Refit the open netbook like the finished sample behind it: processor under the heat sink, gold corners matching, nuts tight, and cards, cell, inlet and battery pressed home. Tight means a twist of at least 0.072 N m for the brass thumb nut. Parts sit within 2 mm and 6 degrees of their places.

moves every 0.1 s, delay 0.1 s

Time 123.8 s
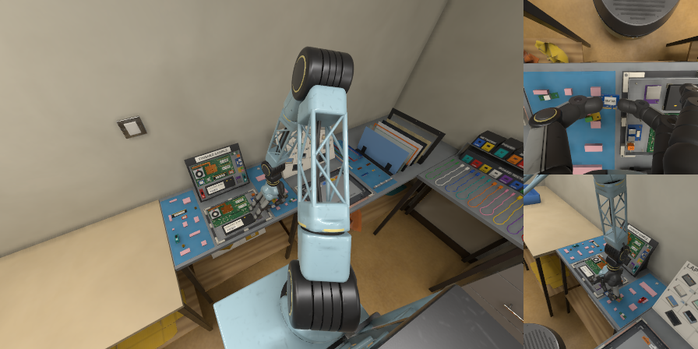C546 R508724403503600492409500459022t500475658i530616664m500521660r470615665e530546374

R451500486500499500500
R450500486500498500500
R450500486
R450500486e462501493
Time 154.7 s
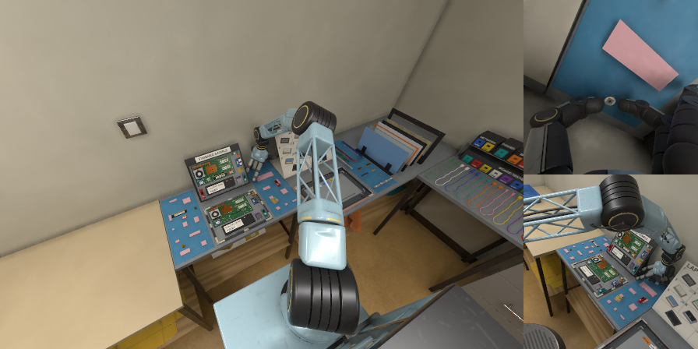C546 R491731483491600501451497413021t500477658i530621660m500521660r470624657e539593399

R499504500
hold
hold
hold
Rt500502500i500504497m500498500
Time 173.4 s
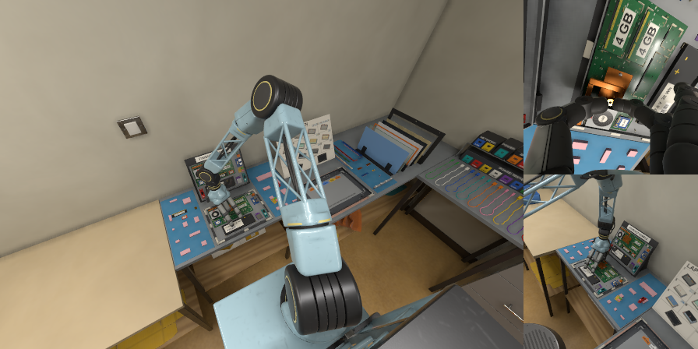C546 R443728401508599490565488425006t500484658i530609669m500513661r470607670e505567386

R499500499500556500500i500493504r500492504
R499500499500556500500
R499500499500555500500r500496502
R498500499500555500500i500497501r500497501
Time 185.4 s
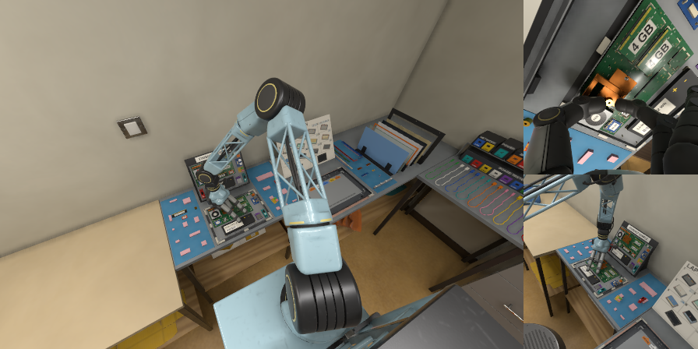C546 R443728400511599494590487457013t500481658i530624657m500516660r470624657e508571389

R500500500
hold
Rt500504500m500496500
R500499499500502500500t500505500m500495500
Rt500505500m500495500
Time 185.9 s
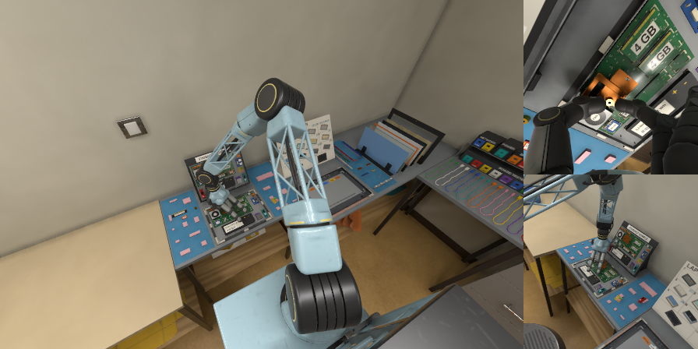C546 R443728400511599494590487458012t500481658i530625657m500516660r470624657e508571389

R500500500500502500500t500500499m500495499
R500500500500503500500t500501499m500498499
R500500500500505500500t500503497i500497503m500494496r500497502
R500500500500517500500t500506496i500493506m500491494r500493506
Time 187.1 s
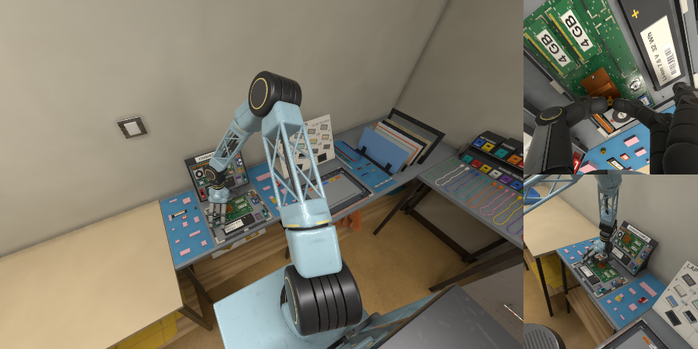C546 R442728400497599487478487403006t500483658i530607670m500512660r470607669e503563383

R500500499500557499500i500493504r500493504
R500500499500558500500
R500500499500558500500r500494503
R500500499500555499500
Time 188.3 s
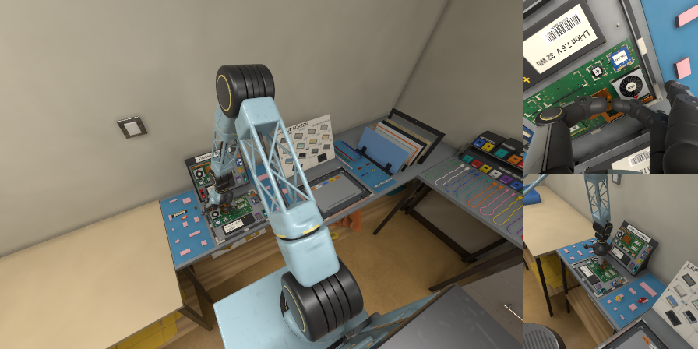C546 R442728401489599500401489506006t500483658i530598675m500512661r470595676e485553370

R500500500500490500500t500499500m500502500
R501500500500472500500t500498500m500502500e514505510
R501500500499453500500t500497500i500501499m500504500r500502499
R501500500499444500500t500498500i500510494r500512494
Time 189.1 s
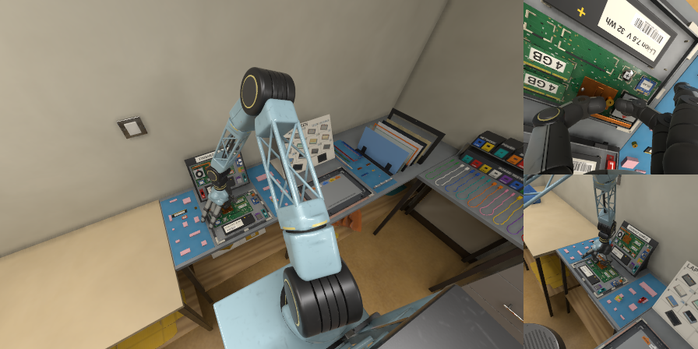C546 R443729400495599489449488414013t500480658i530612667m500517661r470610668e500560381

R500501500500445501500i500508493r500508494
R500501500500445501500i500505496r500506496
R500500500500447500500
R500500499500448499500
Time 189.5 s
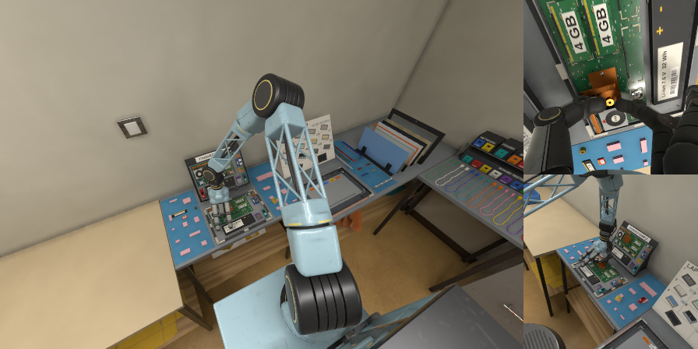C546 R443729400504599488531488406013t500481658i530623658m500517661r470622659e507567387

R500500500500447500500
R500500500500455500500
R500500500500477500500
R499500499500494500500
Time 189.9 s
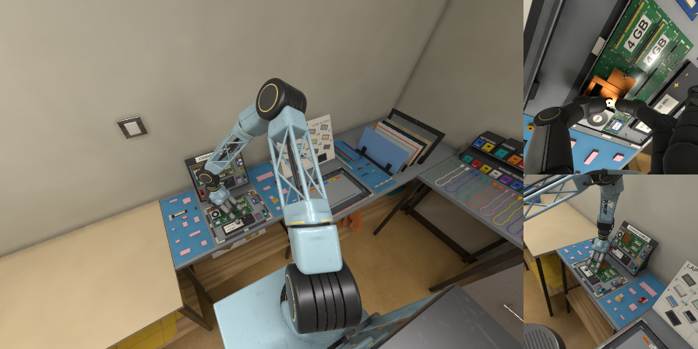C546 R443729400510599494588488453012t500481658i530624657m500517661r470625657e509571389

hold
hold
R500499500500502500500t500503500m500497500
Rt500505500m500494500
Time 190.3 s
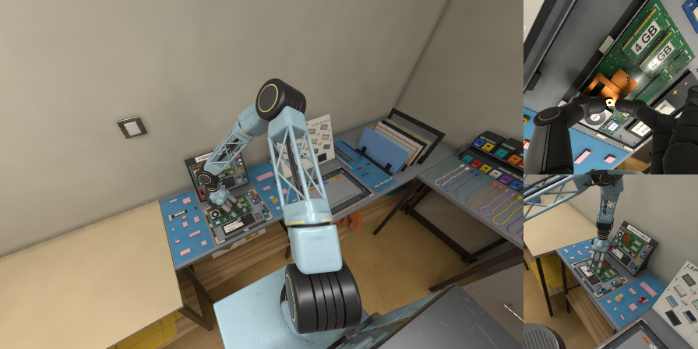C546 R443729400511599494590488458012t500481658i530624657m500517661r470625657e509571389

R500500500500502500500
R500500500500503500500t500500499m500494499
R501500499500505500500t500501498m500497498
R501500499500509500500t500504497i500496504m500493495r500496503
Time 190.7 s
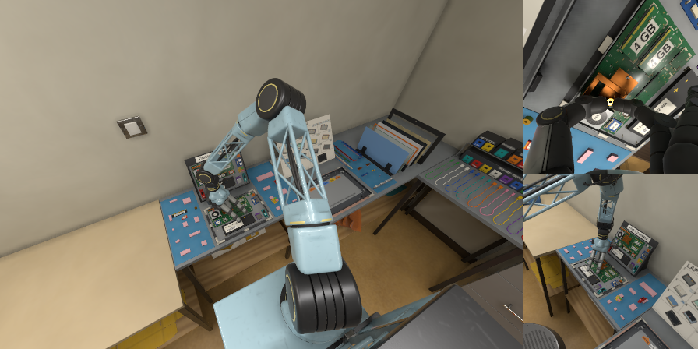C546 R443728400511599494589488455007t500483659i530624657m500513661r470625657e509571389

R500500500500526500500t500508496i500493506m500490494r500493506
R500500500500544500500t500509495i500493506m500489493r500493506
R500500500500552500500i500492506m500488493r500492506
R500500500500553500500i500492506r500492506
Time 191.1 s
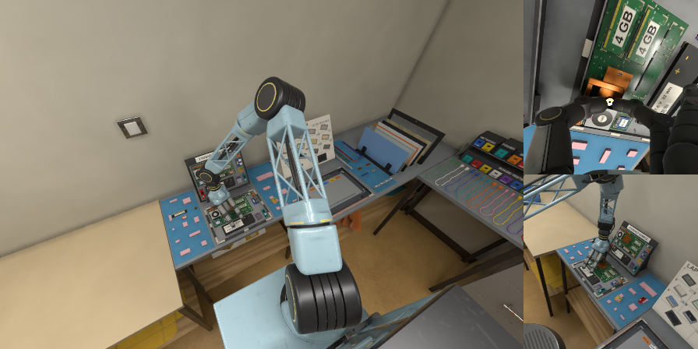C546 R443728400508599490565488425006t500483658i530619662m500512661r470619662e508569388

R500500500500554500500i500492506r500492506
R500500500500555499500i500492505r500492505
R500500500500555499500i500492505r500492505
R500500500500555500500r500493504
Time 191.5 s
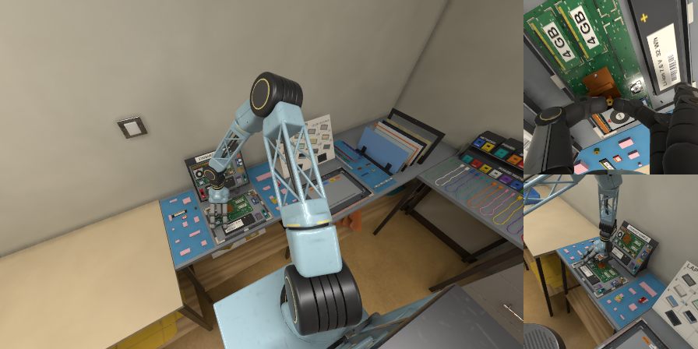C546 R442728400499599487488487401006t500483658i530610669m500512661r470610669e504564384

R500500500500556500500t500508496i500493504r500492504
R500500499500557500500
R500500499500558499500r500494503
R500500499500558499500i500497501r500494502
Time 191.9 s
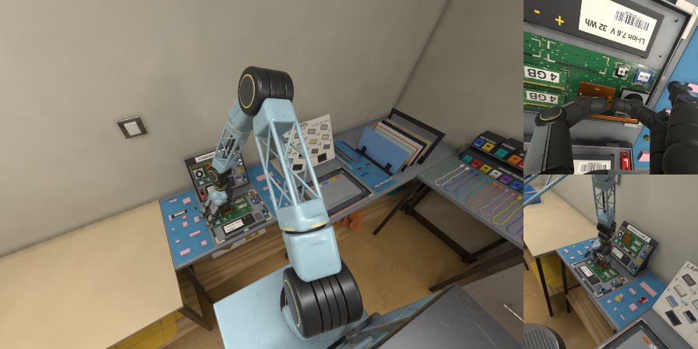C546 R442729400490599492418488445006t500483658i530601674m500512661r470600674e496557377

R500500500500547500500
R500500500500523500500i500498501
Ri500497501
R500500500500500500500
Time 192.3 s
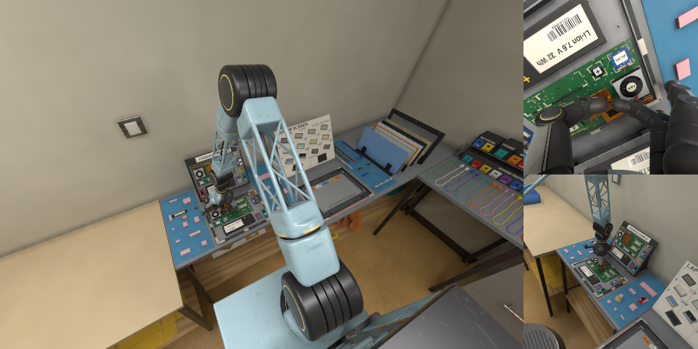C546 R443729401488599500401488507006t500483659i530598675m500512661r470594676e486553371

hold
hold
R500500500500498500500t500505498m500493496
R500500500500497500500t500501500m500499500
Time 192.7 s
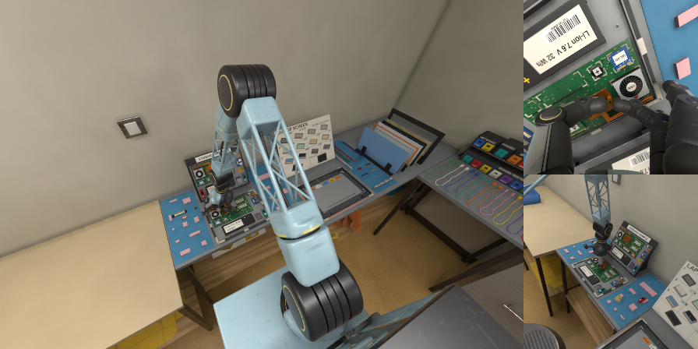C546 R443729401488599500401488507006t500483659i530595676m500512661r470594676e485553371

R500500500500495500500t500499500m500501500
R500501500500489500500
R500501500500470500500t500498500m500502500e513506510
R500500500500451500500t500498500m500502500
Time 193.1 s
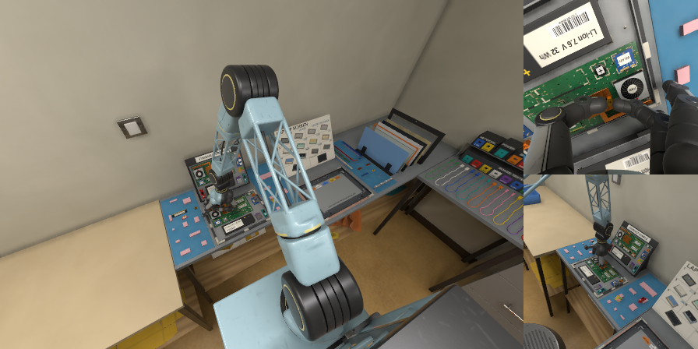C546 R443729401489599498401489491008t500482659i530595676m500513661r470594676e487554372

R501500500500444500500t500496500i500504498m500504500r500504498
R501500500499444500500t500499499i500515492m500503499r500514493
R500500500499445500500i500518490r500515492
R500501500500445500500i500518489r500515492
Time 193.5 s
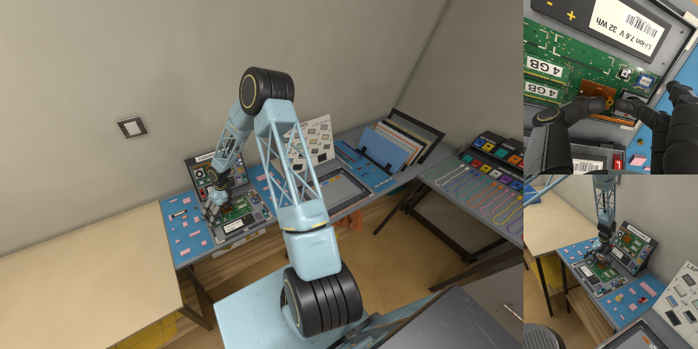C546 R443728400494599489441488421014t500480658i530604672m500516660r470602672e498559379

R500500500500445500500t500501500i500514490r500513492
R500500500499446500500i500510492r500511492
R500500500499447500500i500507494r500510492
R500500500500448501500r500508494
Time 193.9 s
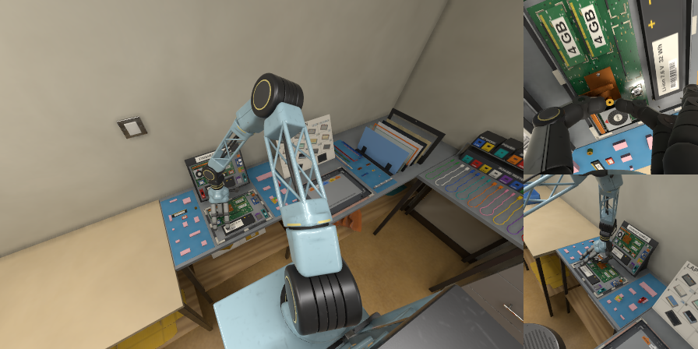C546 R443729400503599487519487403013t500481658i530621660m500517660r470618662e506566386

R500500499500448501500
R500500500500447500500
R500501500500454500500i500501499
R500500499500474500500
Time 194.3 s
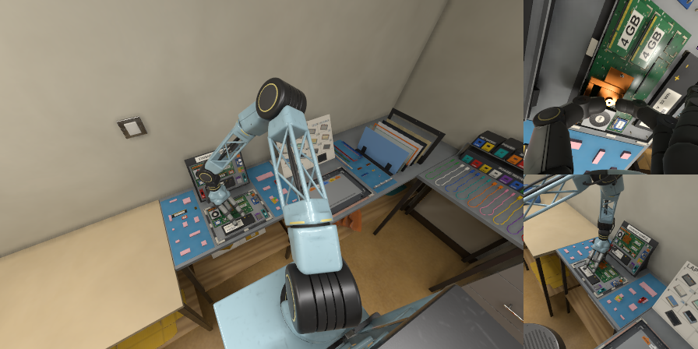C546 R443729400510599492583488446013t500481658i530624658m500517660r470625657e509571389

hold
R500500500
hold
R500500500
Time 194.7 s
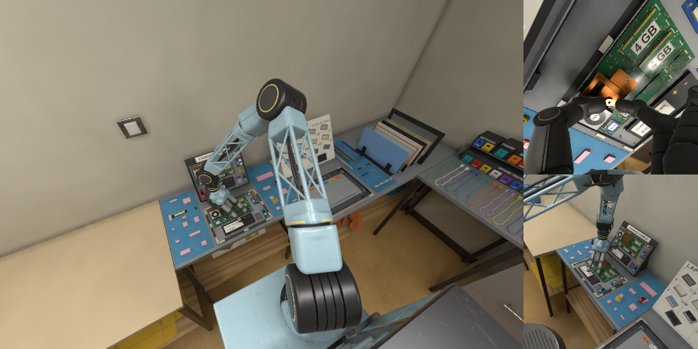C546 R443729400511599494590488458013t500481658i530625657m500517660r470624657e509571389

Rt500501500m500499500
R500499500500501500500t500504500m500496500
R500500500500502500500t500505500m500495500
R500500500500502500500t500505500m500495500
R500500499500502500500t500499500m500495500
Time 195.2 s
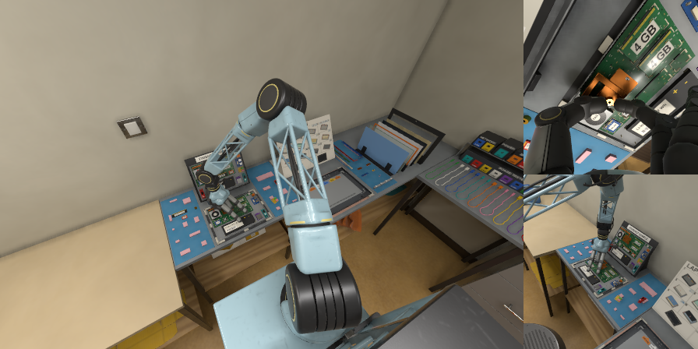C546 R443728400511599494589488457008t500483658i530625657m500514660r470624657e509571389

R501500499500504500500t500500499m500499499
R501500499500506500500t500503498i500497502m500495497r500498501
R500500500500520500500t500506496i500493506m500492494r500495505
R500500500500540500500t500508495i500493506m500489493r500493506
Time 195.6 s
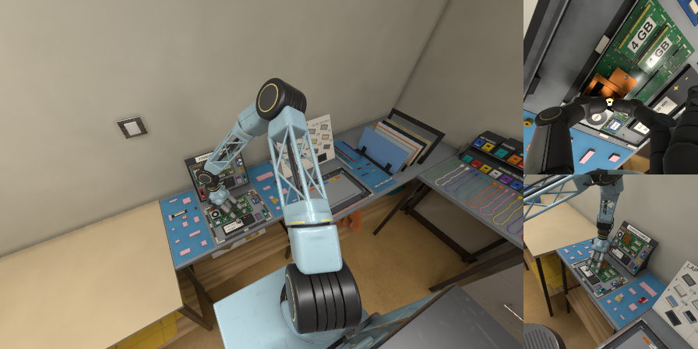C546 R443728400510599493587488452006t500483658i530624658m500512660r470624658e509571389

R500500500500551500500i500492506m500489494r500492506
R500500500500553500500t500508496i500492506r500492506
R500500500500553499500i500492506r500492506
R500500500500553499500i500492505r500492505
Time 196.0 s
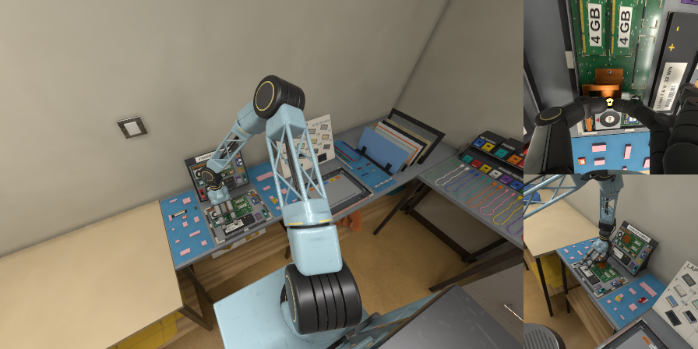C546 R443728400504599488536488407006t500483658i530614665m500512660r470615665e507567387

R500500500500553500500i500492505r500492505
R500500499500554500500i500492505r500492505
R500500499500555500500i500492505m500488493r500492505
R500500499500555500500i500492504r500492504
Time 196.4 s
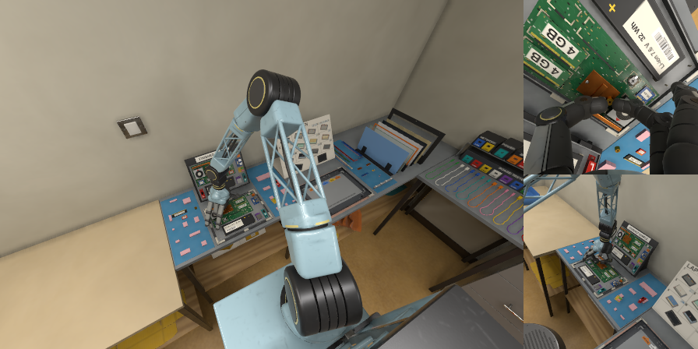C546 R442728400495599488456487411006t500483658i530605671m500512660r470605671e501561382

R500500499500555500500
R500500499500557499500
R500500499500555499500i500497501r500497501
R500500500500536500500
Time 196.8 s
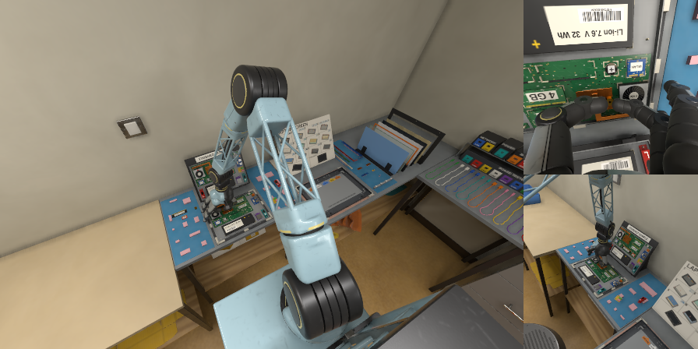C546 R442729400489599496404488475006t500483658i530597675m500512660r470597675e491555374

R500500500500513500500
hold
hold
R500500500500498500500t500504498m500493497
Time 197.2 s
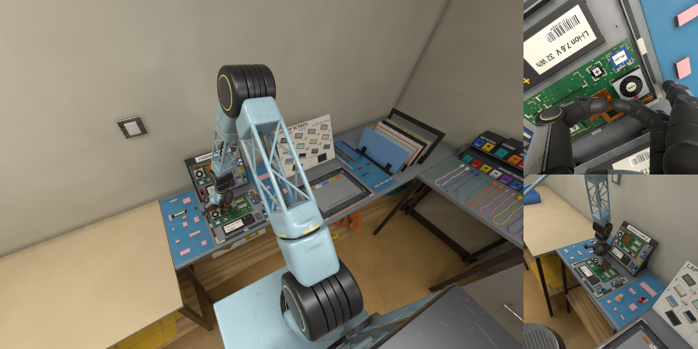C546 R442729401489599500401489507006t500483658i530595676m500512660r470595676e485553370

R500500500500497500500t500501500m500499500
R500500500500494500500t500499500m500501500
R500501500500489500500
R500501500500470500500t500498500m500502500
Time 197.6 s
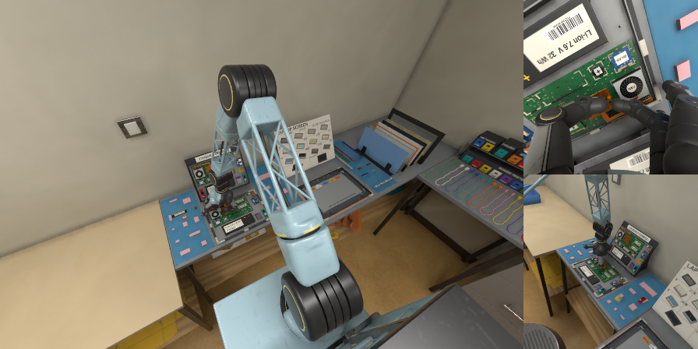C546 R443729401489599499401489502006t500483659i530595676m500512661r470595676e486553371

R500500499500451500500t500498500m500502500e526510518
R501500500499444500500t500496500m500503500
R501500500499444500500t500498500i500510495m500503500r500510495
R500500501500445500500
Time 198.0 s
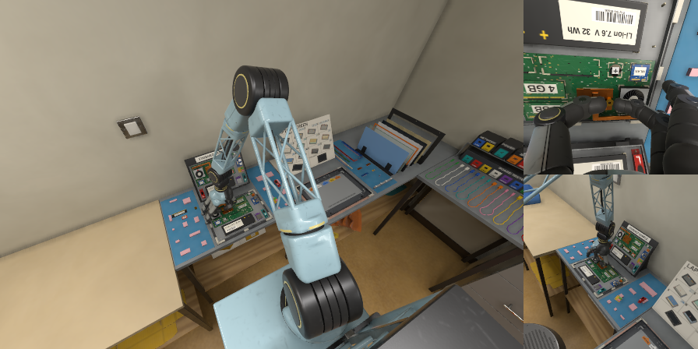C546 R442729400491599492419488443010t500481658i530595676m500514660r470595676e495557378

R500500500500445501500i500512494r500511494
R500501500499445500500t500501500i500510494r500509494e516517514
R501501501499446500500i500513491r500513491
R500500500500447500500i500513491r500512491
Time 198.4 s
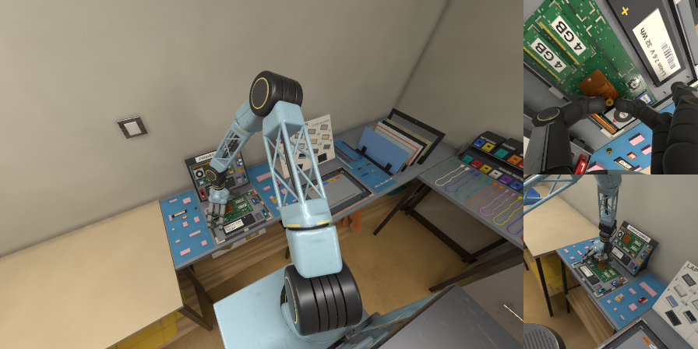C546 R443729400499599487489487401014t500480658i530608670m500517661r470607670e505564385

R500500499500448500500i500511492r500510493
R500500499500448500500i500507494r500507495
R500500500500447500500i500504497r500505496
R500500500500454500500r500504497
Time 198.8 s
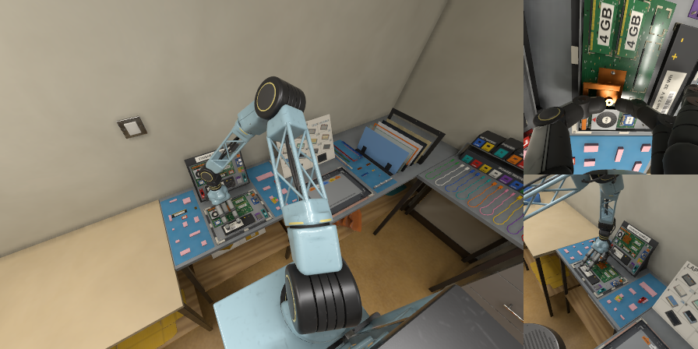C546 R443729400508599490564487424013t500481658i530622660m500517661r470621660e509570388

R500500500500474500500i500502498
R500500500
hold
hold
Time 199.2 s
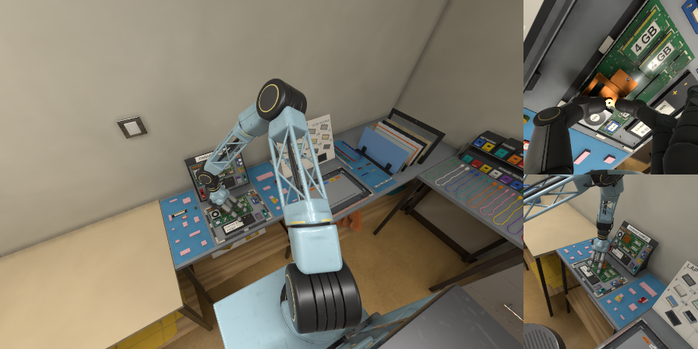C546 R443729400511599494590488459013t500481658i530624657m500517661r470625657e509572389

R500500500500501500500t500503499m500497499
R500499500500502500500t500505499m500494499
R500499499500503500500
R500500499500503500500t500499500m500495500
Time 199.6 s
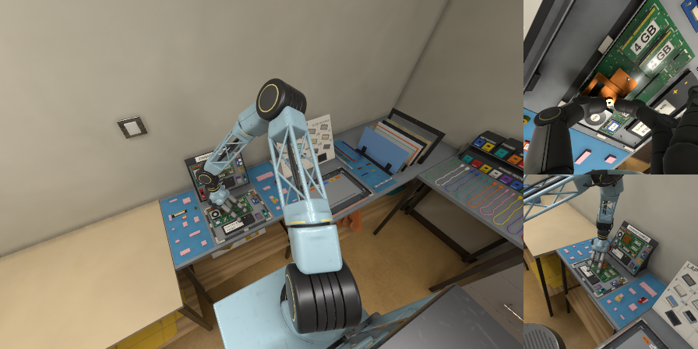C546 R443728400511599494589488457009t500482658i530625657m500514660r470625657e509571389

R500500499500504500500t500501499m500499500
R500500499500509500500t500503498i500497503m500496497r500498502
R500500500500526500500t500507497i500494505m500492495r500494505
R500500500500544500500t500508496i500493506m500489494r500491508
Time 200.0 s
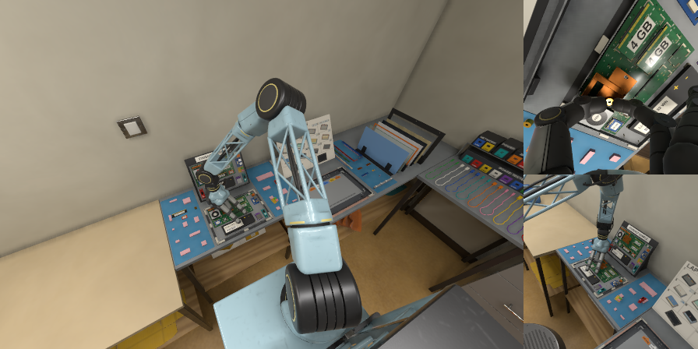C546 R443728400510599493585488450007t500482658i530624657m500512660r470625657e509571389

R500500500500552500500i500492506m500489494r500492507
R500500500500554500500i500492506m500488493r500492506
R500500500500553500500t500508496i500492506r500492506
R500500500500553500500i500492505r500494504
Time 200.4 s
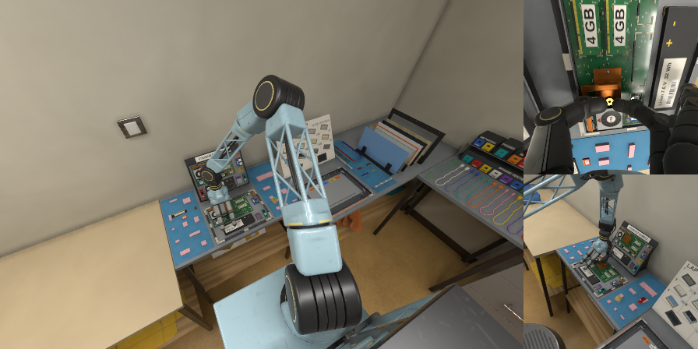C546 R443728400504599488530487405006t500483658i530615665m500512660r470615666e507567386

R500500500500554500500i500492505
R500500499500554500500i500492505
R500500499500555499500i500492505r500502499
R500500499500555499500i500492504
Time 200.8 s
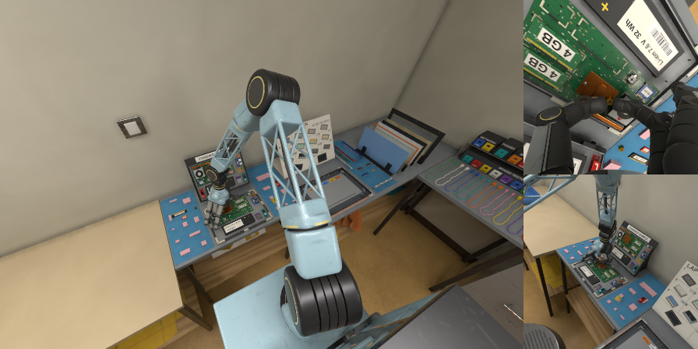C546 R442728400494599489451488414006t500483658i530606671m500512660r470605672e501561382

R500500499500556500500
R500500499500557500500i500495502
R500500499500550500500
R500500499500528500500
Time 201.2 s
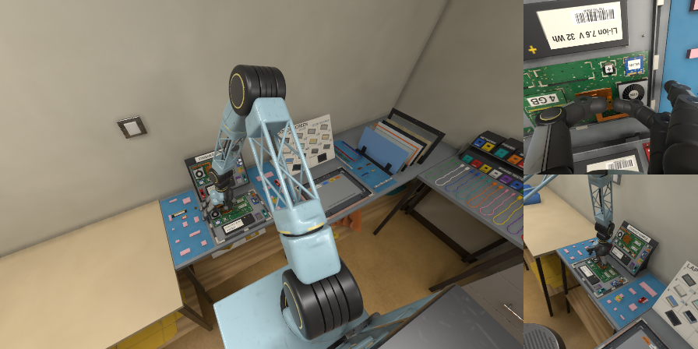C546 R442728400489599497402488482006t500483658i530597675m500512660r470606671e490554373

hold
hold
Rt500507496i500499501m500489493
R501501499500497499500t500503498i500499500m500495497r500501500
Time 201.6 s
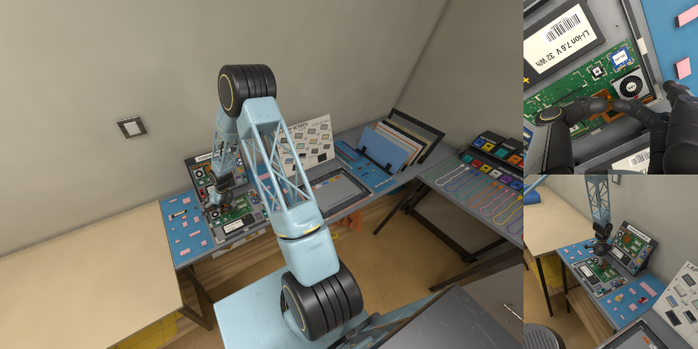C546 R442729401488599500401488506006t500483658i530596676m500512660r470607671e486553370

R501501499500494499500t500499500i500501500m500500501
R501500499500488500500i500501500m500501500
R501500499499470500500r500500501
R500500500499452500500t500498500m500502499
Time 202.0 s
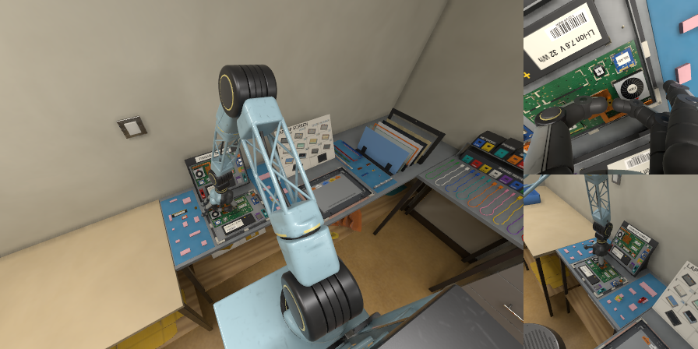C546 R443729400489599499401489497007t500483658i530597676m500513661r470607671e487553371

R500501501500444501500t500497500i500507496m500504500r500505497
R500500500500443501500t500498500i500515491r500509493e527516520
R501500500499444500500i500515491r500507495
R500501500499445500500i500515490r500510492
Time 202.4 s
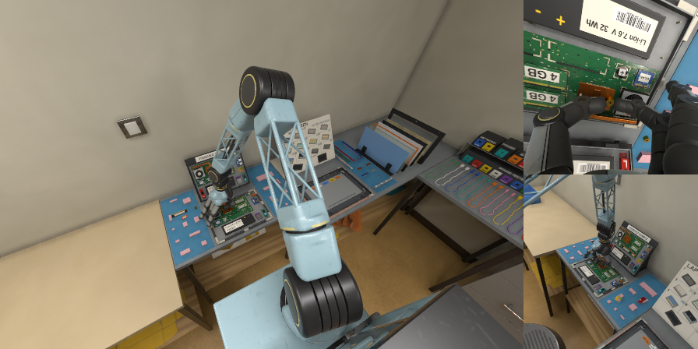C546 R443729400493599491433488427012t500481658i530603672m500516660r470610669e499559380

R500501501500446500500i500512491r500509493
R500500501500447500500t500501500i500510493r500509493
R500500500499447500500i500506495r500509492
R501500500499447500500i500504497r500505496
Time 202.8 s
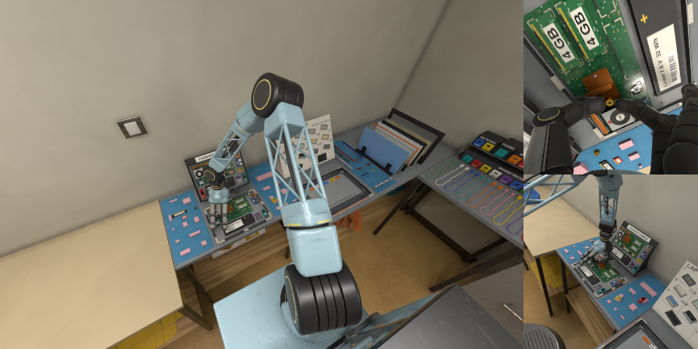C546 R443729400502599488509487401014t500480658i530620661m500517661r470617664e506566386

R500500500500447501500i500503498r500504496
R499500499500447501500
R500500499500454500500r500502498
R500500500500475500500i500501498
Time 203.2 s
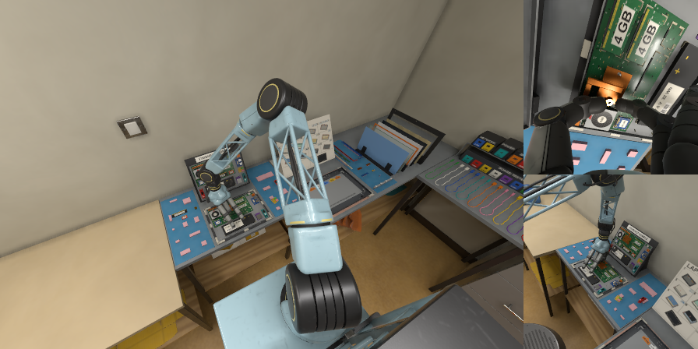C546 R443729400509599491578487439013t500481658i530624658m500517661r470623658e510572390

R500500500500493500500
Ri500504497
Ri500503497
Rt500502500i500503497m500497500
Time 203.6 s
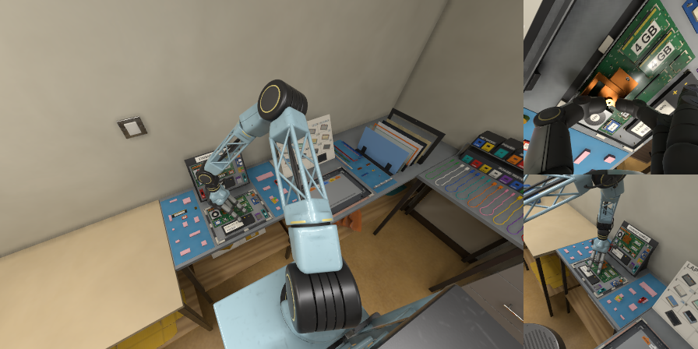C546 R443729400511599494590487458013t500481658i530621660m500517661r470624657e510572390

R500500499500501500500t500505500m500494500
R500500499500502500500i500501499
R500500499500503500500t500500499m500494499
R501500499500503500500t500500499m500499499
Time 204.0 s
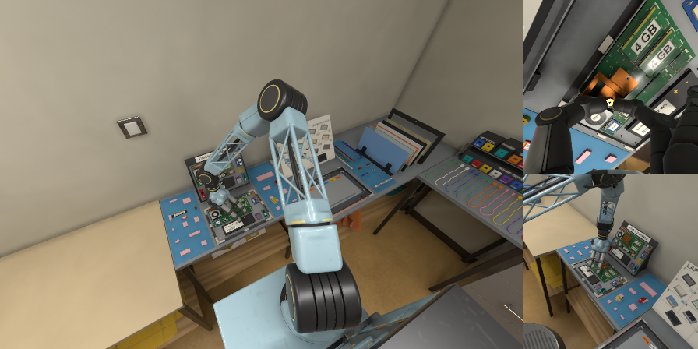C546 R443729400511599494589488457007t500483659i530624657m500513661r470624657e510572390

R501500499500505500500t500503498i500498502m500494497r500498502
R500500499500512500500t500507497i500493506m500491495r500493506
R500500500500530500500t500509495i500493506m500489493r500493506
R500500500500546500500i500492506r500492506
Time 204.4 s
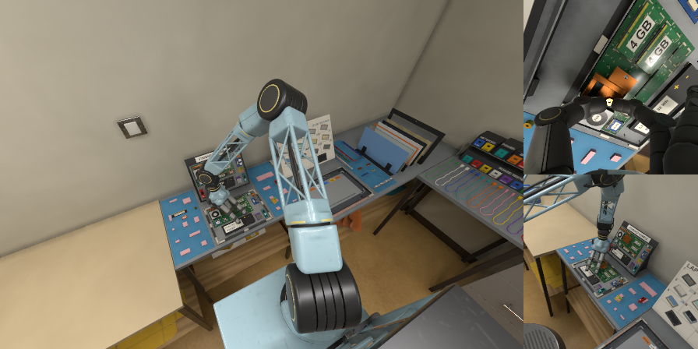C546 R443729400510599493584488448007t500482658i530622659m500512661r470622659e510572390

R500500499500553499500i500492506m500488493r500492506
R500500499500554499500i500492506r500492506
R500500500500553500500i500492505r500492505
R500500500500553500500i500492505r500492505
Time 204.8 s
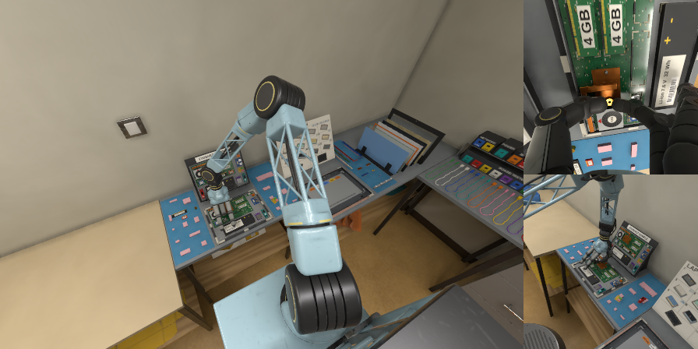C546 R443729400504599487526487404006t500482658i530612667m500512661r470613667e507568387

R500500499500553500500i500492505r500492505
R500499499500553499500i500492505r500492505
R500500499500553499500t500508496i500492504r500492504
R500500499500554500500
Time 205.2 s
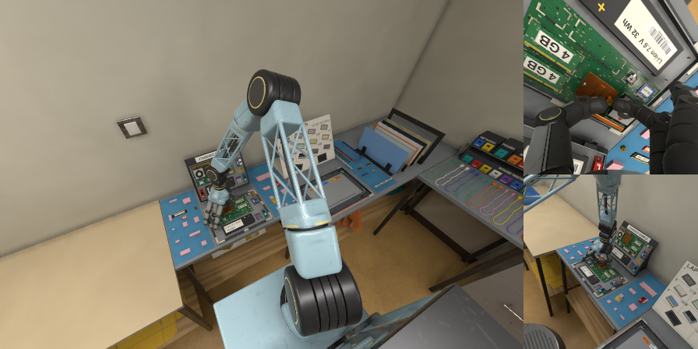C546 R442729400494599489448487415006t500482658i530603673m500512661r470603673e502561382

R500500499500556500500
R500500499500557499500i500497501r500496501
R500500499500549499500
R500500499500526500500
